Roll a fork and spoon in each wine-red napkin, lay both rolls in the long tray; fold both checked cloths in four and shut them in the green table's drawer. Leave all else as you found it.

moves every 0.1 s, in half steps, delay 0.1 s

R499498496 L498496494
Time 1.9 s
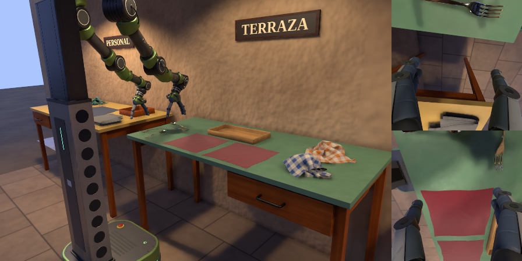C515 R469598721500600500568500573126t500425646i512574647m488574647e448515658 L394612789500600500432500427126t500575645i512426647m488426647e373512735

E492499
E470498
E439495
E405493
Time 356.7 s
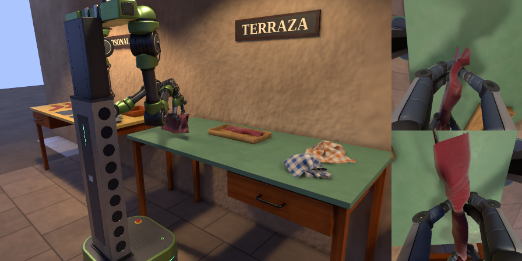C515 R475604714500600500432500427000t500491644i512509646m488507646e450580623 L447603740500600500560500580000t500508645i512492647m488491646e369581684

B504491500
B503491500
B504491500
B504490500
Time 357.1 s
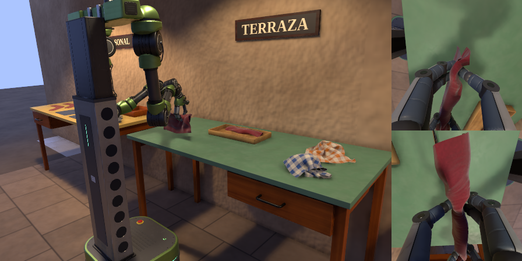C515 R479604713500600500432500427000t500491644i512509646m488507646e453580621 L451603739500600500560500580000t500508645i512492647m488491646e372581683

B504490500
B504490500
B504491500
B504491500
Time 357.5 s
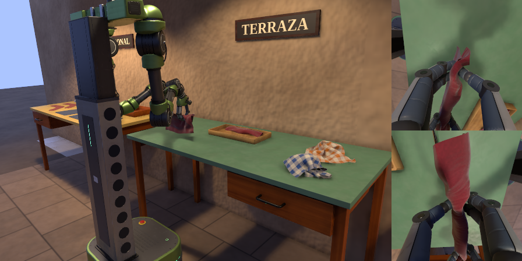C515 R483604711500600500432500427000t500491644i512509646m488507646e457580619 L455603737500600500560500580000t500508645i512492647m488491646e376581681

B503492500
B503493500
B502494500
B502495500
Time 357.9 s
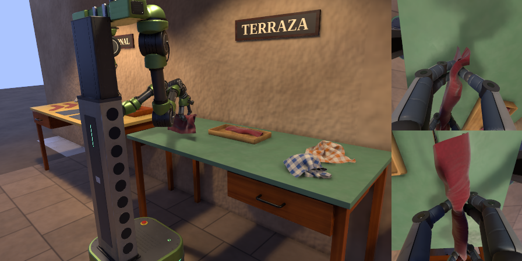C515 R486604710500600500432500427000t500491644i512509646m488507646e460580618 L458603736500600500560500580000t500508645i512492647m488491646e380581680

hold
B501499500
B500499500
B501498500
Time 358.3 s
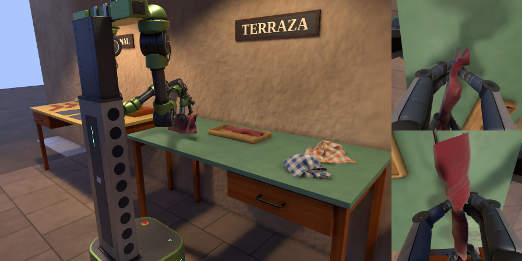C515 R487604709500600500432500427000t500491644i512509646m488507646e462580617 L459603735500600500560500580000t500508645i512492647m488491646e381581679

B501497500
B502496500
B502494500
B503493500
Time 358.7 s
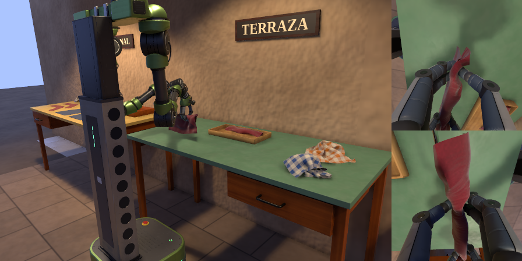C515 R488604709500600500432500427000t500491644i512509646m488507646e463580617 L460603735500600500560500580000t500508645i512492647m488491646e382581679

B503492500
B504491500
B504490500
B504490500
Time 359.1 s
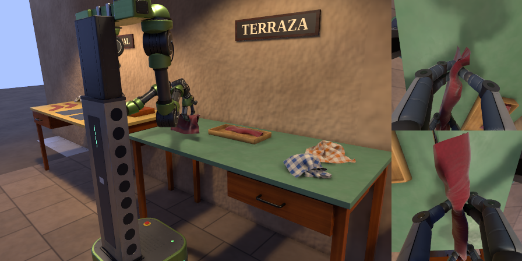C515 R492604707500600500432500427000t500491644i512509646m488507646e466580616 L464603733500600500560500580000t500508645i512492647m488491646e385581677

B504490500
B504490500
B504490500
B503491500
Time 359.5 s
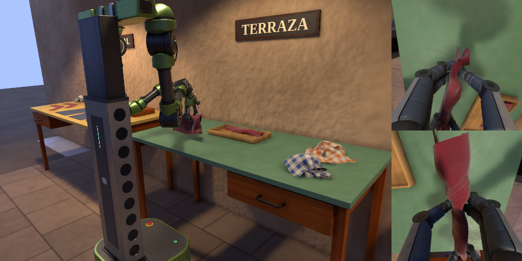C515 R496604705500600500432500427000t500491644i512509646m488507646e470580614 L468603731500600500560500580000t500508645i512492647m488491646e389581675

B503492500
B503493499
B503494499
B502495500
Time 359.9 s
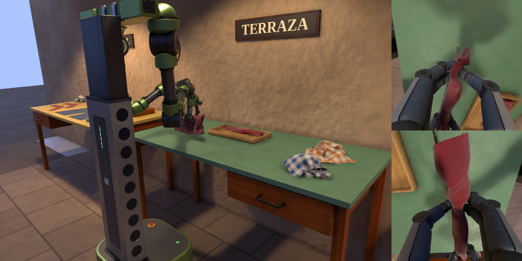C515 R499604704500600500431500427000t500491644i512509646m488507646e474580612 L471603730500600500560500580000t500508645i512492647m488491646e393581674

B501496501
B501497500
hold
B501499500
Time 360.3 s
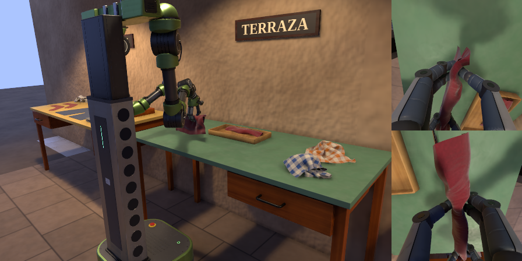C515 R501604703500600500431500427000t500491644i512509646m488507646e475580611 L473603729500600500560500580000t500508645i512492647m488491646e394581673

B501498500
B501496500
B502495500
B503494500
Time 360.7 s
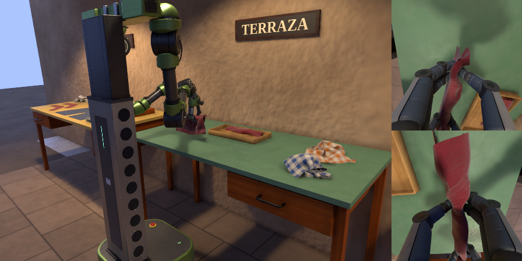C515 R501604703500600500431500427000t500491644i512509646m488507646e476580611 L473603729500600500560500580000t500508645i512492647m488491646e395581673

B503492500
B503491500
B504491500
B504491500
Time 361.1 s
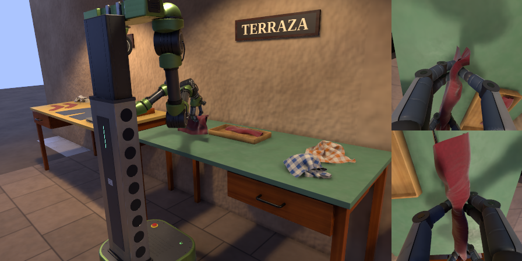C515 R505604701500600500431500427000t500491644i512509646m488507646e479580610 L477603727500600500560500580000t500508645i512492647m488491646e398581671

B504490500
B504489500
B504490500
B504491500
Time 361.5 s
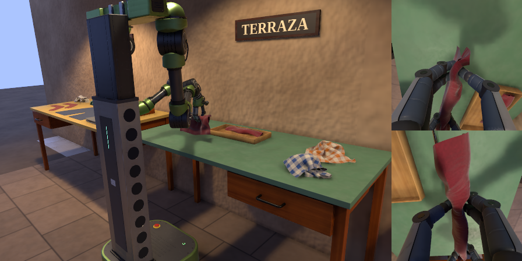C515 R509604700500600500431500427000t500491644i512509646m488507646e483580608 L481603726500600500560500580000t500508645i512492647m488491646e402581670

B503492500
B503492500
B503493500
B503495500
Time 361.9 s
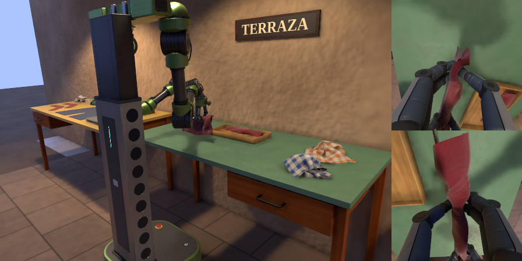C515 R512604698500600500431500427000t500491644i512509646m488507646e487580606 L484603724500600500560500580000t500508645i512492647m488491646e406581668

B501496500
hold
B500499500
B501499500
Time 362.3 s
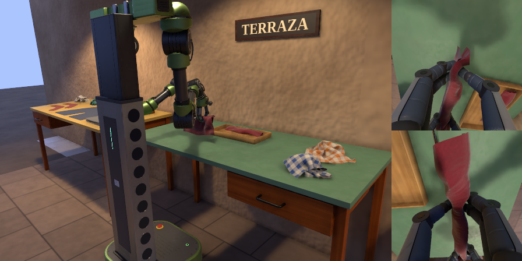C515 R514604697500600500431500427000t500491644i512509646m488507646e488580606 L486603723500600500560500580000t500508645i512492647m488491646e408581667

B501498500
B502496500
B502495500
B503493500
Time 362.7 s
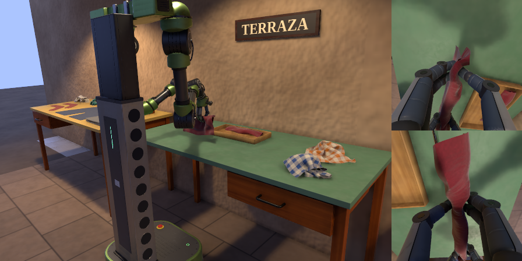C515 R514604697500600500431500427000t500491644i512509646m488507646e489580605 L487603723500600500560500580000t500508645i512492647m488491646e408581667

B503492500
B504491500
B503491500
B504491500
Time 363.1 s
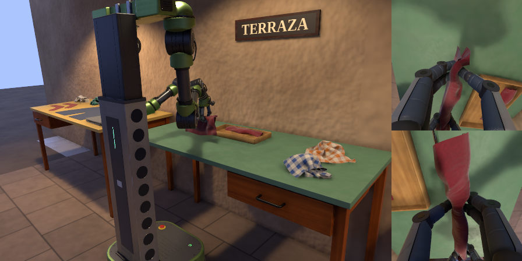C515 R518604696500600500431500427000t500491644i512509646m488507646e492580604 L490603722500600500560500580000t500508645i512492647m488491646e412581666

B504490500
B504490500
B504490500
B504491500
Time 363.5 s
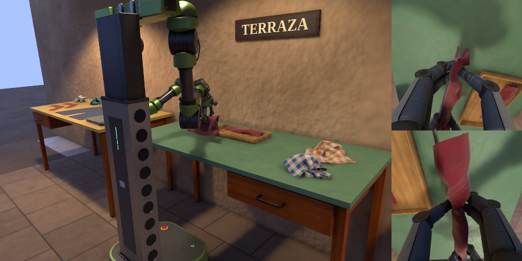C515 R522604694500600500431500427000t500491644i512509646m488507646e496580602 L494603720500600500560500580000t500508645i512492647m488491646e415581664

B504491500
B503492500
B503493500
B502494500
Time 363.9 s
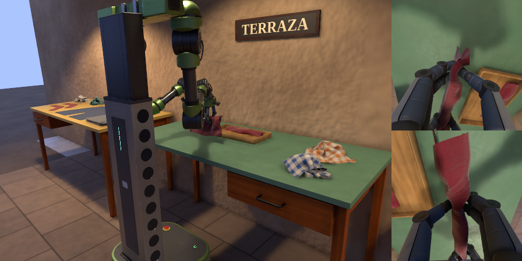C515 R525604692500600500431500427000t500491644i512509646m488507646e500580601 L498603718500600500560500580000t500508645i512492647m488491646e419581662

B502495500
hold
hold
B500499500
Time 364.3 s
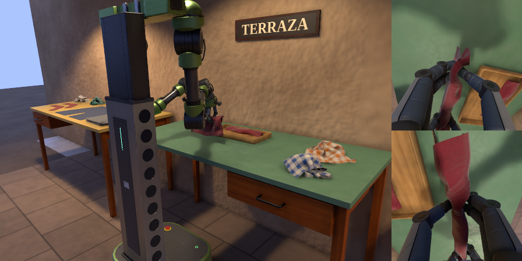C515 R527604691500600500431500427000t500491644i512509646m488507646e502580600 L499603717500600500560500580000t500508645i512492647m488491646e421581662

B501498500
B501497500
B502496500
B502494500
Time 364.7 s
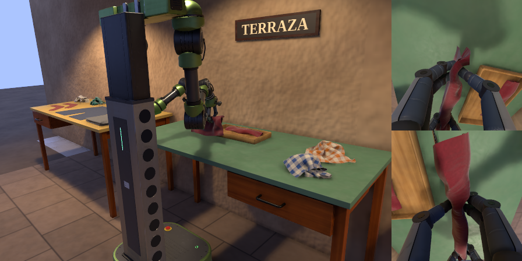C515 R528604691500600500431500427000t500491644i512509646m488507646e502580600 L500603717500600500560500580000t500508645i512492647m488491646e422581661

B503492500
B503491500
B504491500
B504491500
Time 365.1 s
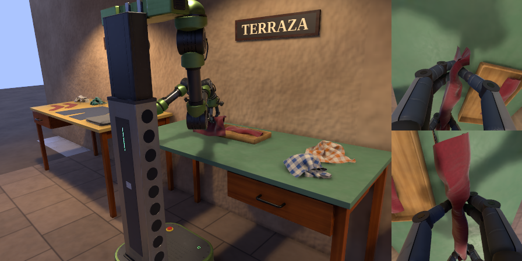C515 R531604690500600500431500427000t500491644i512509646m488507646e505580598 L503603716500600500560500580000t500508645i512492647m488491646e425581660

B504490500
B504490500
B504490500
B504491499
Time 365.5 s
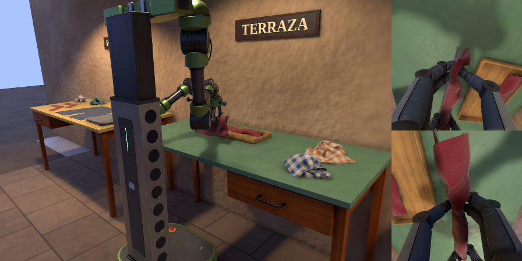C515 R535604688500600500431500427000t500491644i512509646m488507646e509580597 L507603714500600500560500580000t500508645i512492647m488491646e429581658

B504491500
B503492500
B503493500
B502494500
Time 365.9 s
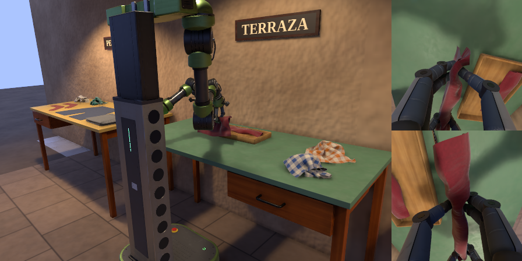C515 R539604686500600500431500427000t500491644i512509646m488507646e513580595 L511603713500600500560500580000t500508645i512492647m488491646e432581657

B502495500
hold
B501499500
B501499500
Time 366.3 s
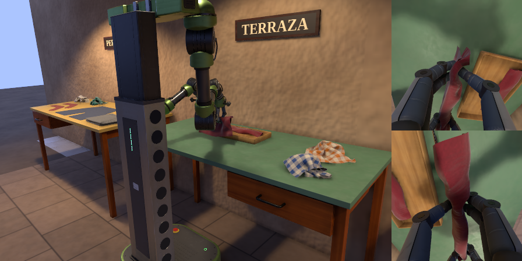C515 R540604686500600500431500427000t500491644i512509646m488507646e515580594 L513603712500600500560500580000t500508645i512492647m488491646e434581656

B501497500
B502494500
B503492500
B504491500
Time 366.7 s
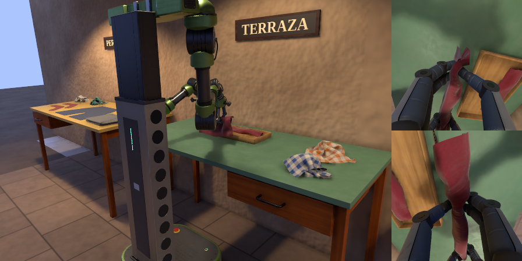C515 R541604685500600500431500427000t500491644i512509646m488507646e516580594 L514603711500600500560500580000t500508645i512492647m488491646e435581655

R503498497 B503492500
B502494500
B501497500
hold
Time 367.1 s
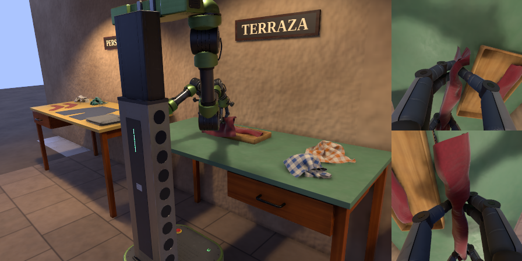C515 R545604684500600500431500427000t500491644i512509646m488507646e519580592 L517603710500600500560500580000t500508645i512492647m488491646e439581654

hold
hold
hold
hold
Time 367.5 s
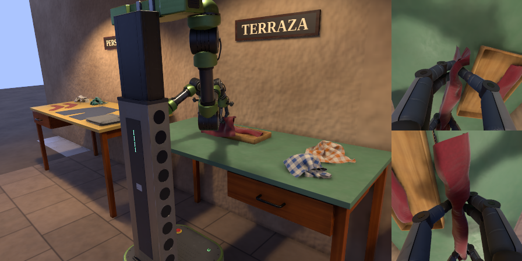C515 R545603684500600500431500427000t500491644i512509646m488507646e519580592 L517603710500600500560500580000t500508645i512492647m488491646e439581654

hold
hold
hold
R504494499 L504496499
R510490498 L511492500
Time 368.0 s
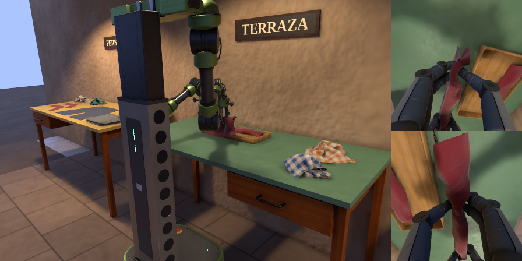C515 R545603684500600500431500427000t500491644i512509646m488507646e519580592 L517603710500600500560500580000t500508645i512492647m488491646e439581654

R521484498 L524484498
R533478498500502500500 L535476501
R545470499 L547470501500502500500
R552466501 L554466505
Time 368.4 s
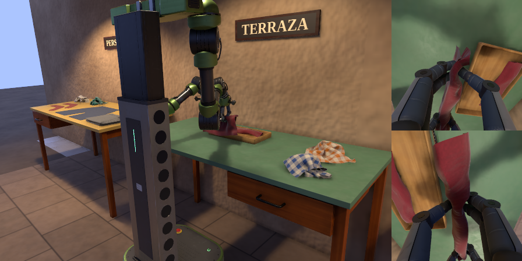C515 R548601684500600500431500428000t500491644i512509646m488507646e520580593 L521601710500600500560500580000t500508645i512492647m488491646e442581656

R555468509501502499500 L558468512
R558472518 L560472522
R558480532503502497500 L560480533501500499500
R558486543 L558488543503500497500
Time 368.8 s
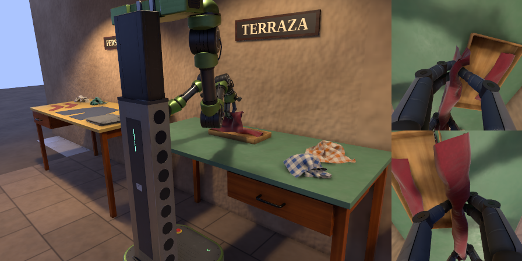C515 R558596686500600500430500428000t500491644i512509646m488507646e523579598 L530596712500600500560500580000t500508645i512492647m488491646e451580661

R559492552503500497500 L559494552504500496500
R557496556504500496500 L557498556
R556498557 L556500557504500496500
R553502557504500496500 L553502557
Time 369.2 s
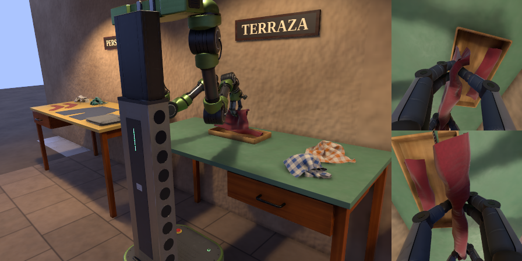C515 R567595694502600502430502428000t500491644i512509646m488507646e527576606 L540595721501600502560498580000t500508645i512492647m488491646e460578666

R550504555504500496500 L550504555506500497500
R550508552 L550506552
R547510549504500496500 L547510549506500497500
R544512546 L543512545
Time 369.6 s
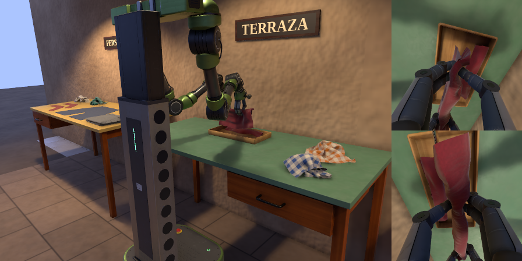C515 R576597704503600503430504429000t500491644i512509646m488507646e531572613 L549597730502600504560496580000t500508645i512492647m488491646e468575672

R536516538 L536516538504500496500
R529520528503500497500 L527520529
R519524518 L517526520
R509530508 L510530510
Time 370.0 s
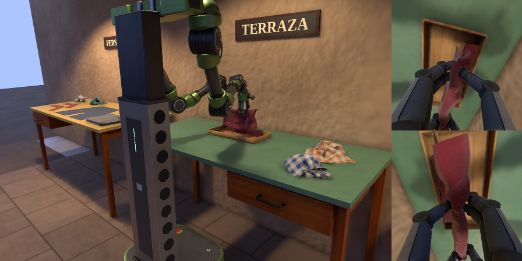C515 R582600710505600504430506429000t500491644i512509646m488507646e535569618 L555600737504600505560493579000t500508645i512492647m488491646e473573675

R503532503 L503532503
R499532499 L499532499
R494532494501500501500 L494532494500500500500
R491530492500500503500 L491530492499500501500
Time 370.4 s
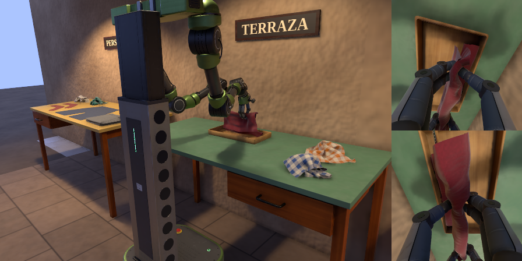C515 R583605711505600505430507429000t500491644i512509646m488507646e535569618 L556605738504600505560493579000t500508645i512492647m488491646e472573675

R489530486 L489530486497500503500
R486526483497500503500 L486528483
R484526482497500503500 L484526482497500503500
R481524482496500504500 L483526480497500503500
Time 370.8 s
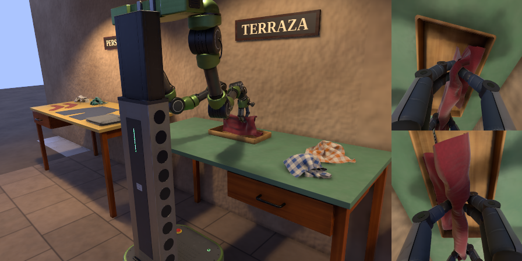C515 R581610709503600504430505429000t500491644i512509646m488507646e534571616 L554610736503600504560495580000t500508645i512492647m488491646e471574674

R483526480496500504500 L483526480494500503500
R484526482494500506500 L483526480493500504500
R484524482494500506500 L483526483493500504500
R484524485494500506500 L484524485493500504500
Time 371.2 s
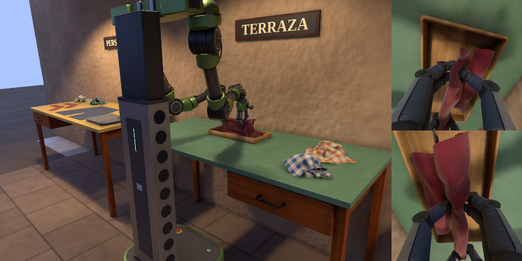C515 R578615706501600501430501429000t500491644i512509646m488507646e533572614 L551614733501600501560498580000t500508645i512492647m488491646e468575673

R484524485493500507500 L484526485492500506500
R486524483493500507500 L486524483493500507500
R486524483493500507500 L486526483493500507500
R486524483493500507500 L487524485493500507500
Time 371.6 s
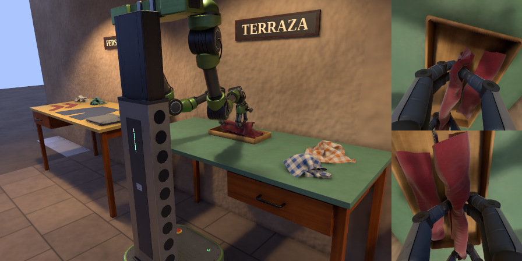C515 R576619704497600498430496429000t500491644i512509646m488507646e532572613 L549619730498600497560504580000t500508645i512492647m488491646e467575672

R487524485493500507500 L487524487492500506500
R489522486493500507500 L489522489492500506500
R491522489492500506500 L489522489492500506500
R491520492494500506500 L490520490492500506500
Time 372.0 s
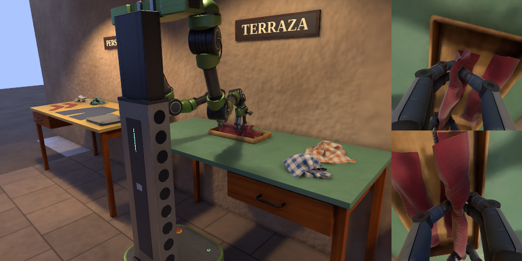C515 R574623702493600493430490429000t500491644i512509646m488507646e532572613 L547623728494600493560510579000t500508645i512492647m488491646e467576672

R493518493494500506500 L491518492493500504500
R493516493494500506500 L493516493496500504500
R496512496 L494512494497500503500
R496508496 L497508494497500503500
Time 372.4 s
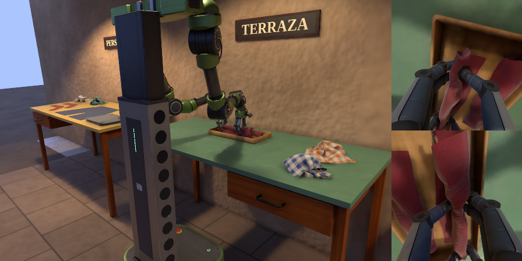C515 R573626701490599490431486429000t500491644i512509646m488507646e533572614 L546626727491599489560514579000t500508645i512492647m488491647e467575672

Rt500513494
L499502499
hold
hold
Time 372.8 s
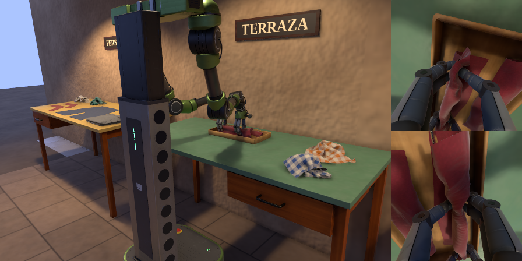C515 R573627700489599489431485429000t500491644i512509646m488507646e533572614 L546627727490599488560516579000t500508645i512492647m488491646e468575673

hold
R500500497 L499500499
R500504497499500501500 L497504497
R499508496 L497508497499500501500
R497512497 L497512494
R496512496499500501500 L499510496
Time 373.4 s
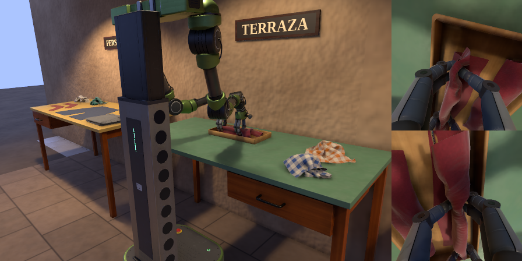C515 R573628700489599489431484429000t500491644i512509646m488507646e533572614 L545628727490599488560516579000t500508645i512492647m488491647e468575673

R496510496 L497510497499500501500
R497504497499500501500 L497506497
hold
hold
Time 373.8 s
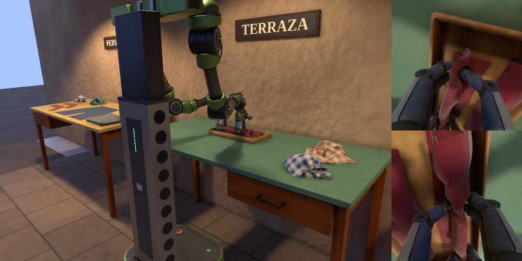C515 R572630700488599488431483430000t500491644i512509646m488507646e533572614 L545630726489599487560517578000t500508645i512492647m488491646e468575673

hold
R501498499503500497500t500510495i500492496m500491496 L500498500503500497500t500487493i500511495m500510495
R503498500506500494500t500497499i500504499m500504499 L501498501506500494500t500502498i500497499m500497499
R503498503507500493500t500481502i500518501m500519501 L503498503507500493500t500519500i500482500m500482500
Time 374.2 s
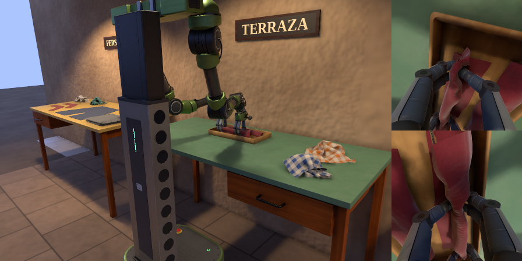C515 R572630700488599488431484430000t500491644i512509645m488507646e533571614 L545630727490599487560516579000t500508645i512492647m488491646e468575673

R503498503507500493500t500478502i500523501m500523501 L503498503508500494500t500524501i500478500m500477500
R504498504507500493500t500478502m500521501 L503498503508500494500t500524501i500478500
R503500503508500491500t500489500m500511500 L504498504510500493500t500511500i500488500m500490500
R504498504508500491500t500496500 L504498504510500493500i500495500
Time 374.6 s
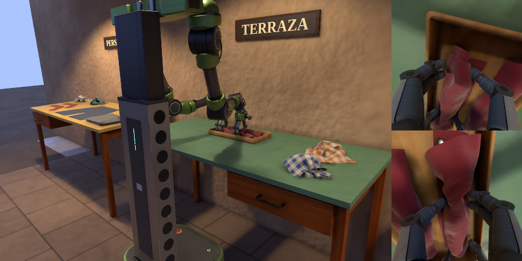C515 R573630701492599492430489429044t500468646i512530646m488530647e532572613 L546630727493599491560511579045t500533645i512470646m488470646e466576672

R503498503510500493500 L504496504510500493500
R504496504510500493500 L501496504508500494500t500499500
R506496503508500491500 L503496506508500494500
R507496504507500493500 L506496506510500493500
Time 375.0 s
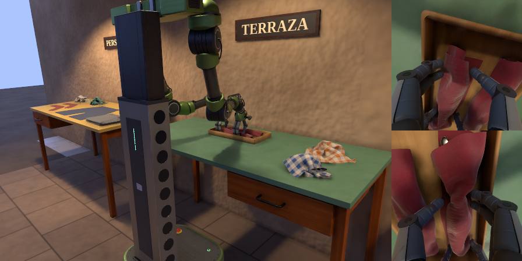C515 R574630702497600497430496429048t500467645i512532646m488532647e531573611 L547630729497600497560505580049t500534645i512468646m488468646e465577670

R507496507507500493500 L507496507510500493500
R509494508507500493500 L509494508510500493500
R509494508508500491500 L507494510508500494500
R510494510508500491500 L510494510510500493500
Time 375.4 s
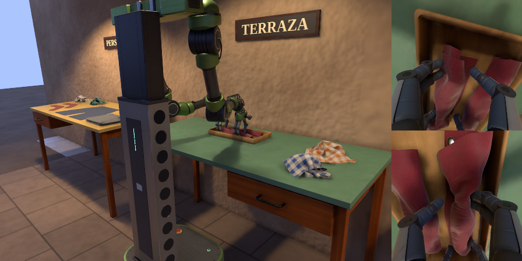C515 R575629703501600501430501429048t500467645i512532646m488532647e530574610 L548629730501600502560498580048t500533645i512468646m488468646e464577669

R509494508508500491500 L509494508510500493500
R509492508508500491500 L509492508510500493500
R507492507508500491500 L506492508507500493500
R507494507 L506494506
